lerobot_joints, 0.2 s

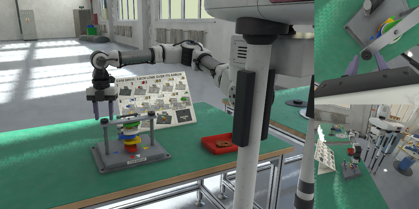R joints 15 103 -91 93 -77 88 114, 700 286 1016, 0 1 -100, -59 -81 0, 46. Torso joints 682. Base. Camera -263 643 1383, 81 -51 -30, -54 -84 -2
{"j1.pos": 15.5, "j2.pos": 103.1, "j3.pos": -91.2, "j4.pos": 93.2, "j5.pos": -76.8, "j6.pos": 87.8, "j7.pos": 113.7, "grip.pos": 41, "t1.pos": 682.5, "forward.pos": 0.0, "left.pos": 0.0, "turn_left.pos": 0.0}

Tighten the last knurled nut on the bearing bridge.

{"j1.pos": 18.0, "j2.pos": 105.1, "j3.pos": -87.4, "j4.pos": 96.7, "j5.pos": -74.4, "j6.pos": 90.5, "j7.pos": 104.2, "grip.pos": 41, "t1.pos": 682.5, "forward.pos": -0.2, "left.pos": -0.1, "turn_left.pos": 0.0}
